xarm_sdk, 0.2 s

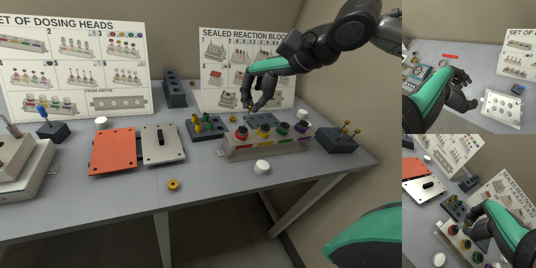R 447 -328 173, 1 -1 -100, 99 13 1, 6, tips 15 35 124, 23 57 125, 6 55 125, -10 43 56, -22 42 51. L 616 380 337, -5 -36 -93, -84 -48 23, 44, tips 15 -17 124, 21 -76 125, 4 -76 125, -12 -76 122, -28 -78 110. Base. Head -26 30. Camera 182 -40 390, 64 -38 -67, -43 -90 10
right.set_servo_cartesian([446.5, -328.3, 172.7, 179.6, 0.8, 97.3])
right.set_gripper_position(51)
right.move_thumb(15.4, 35.4, 123.9)
right.move_index(23.3, 57.0, 125.0)
right.move_middle(5.9, 55.3, 125.1)
right.move_ring(-10.0, 43.4, 56.0)
right.move_little(-22.2, 42.1, 51.0)
left.set_servo_cartesian([615.5, 380.5, 336.5, 165.9, -16.2, -56.1])
left.set_gripper_position(387)
left.move_thumb(15.0, -17.3, 124.4)
left.move_index(21.2, -76.1, 125.2)
left.move_middle(3.7, -76.0, 125.2)
left.move_ring(-12.5, -76.3, 121.6)
left.move_little(-27.6, -78.3, 109.6)
base.move(0.0, 0.0, 0.0)
head.move(-25.9, 30.1)

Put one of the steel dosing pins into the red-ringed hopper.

right.set_servo_cartesian([446.9, -328.3, 152.6, 179.5, 0.8, 97.3])
right.set_gripper_position(0)
right.move_thumb(14.4, 43.4, 121.9)
right.move_index(22.5, 53.1, 123.6)
right.move_middle(5.9, 51.6, 123.5)
right.move_ring(-10.2, 43.2, 56.2)
right.move_little(-21.9, 42.1, 51.0)
left.set_gripper_position(386)
left.move_thumb(14.9, -16.5, 124.6)
left.move_ring(-12.4, -76.5, 121.6)
left.move_little(-27.6, -78.5, 109.6)
